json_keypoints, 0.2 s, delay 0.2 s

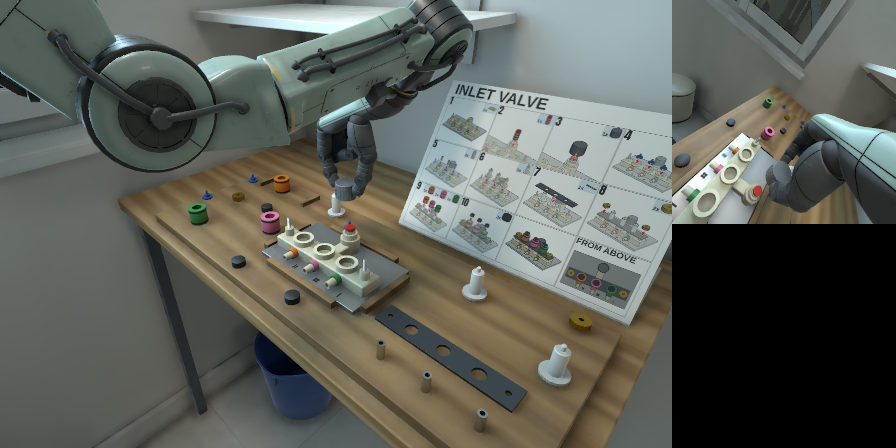R 435 -430 158, 1 1 -100, 74 67 1, 16, tips 20 32 149, 20 81 150, 8 54 76, -14 52 67. Base. Camera -176 -351 448, 85 -8 -52, -11 -99 -2
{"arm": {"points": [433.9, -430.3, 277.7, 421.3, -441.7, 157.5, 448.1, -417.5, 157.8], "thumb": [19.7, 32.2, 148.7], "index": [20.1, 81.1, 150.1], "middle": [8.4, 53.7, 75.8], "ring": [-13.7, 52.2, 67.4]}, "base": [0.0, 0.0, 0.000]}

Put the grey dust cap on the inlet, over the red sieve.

{"arm": {"points": [427.3, -433.6, 233.9, 420.2, -441.0, 113.9, 435.2, -426.4, 113.9], "thumb": [19.8, 38.8, 147.4], "index": [20.6, 74.4, 148.3], "middle": [8.4, 53.7, 75.7], "ring": [-13.7, 52.3, 67.4]}, "base": [-0.1, 0.0, 0.001]}
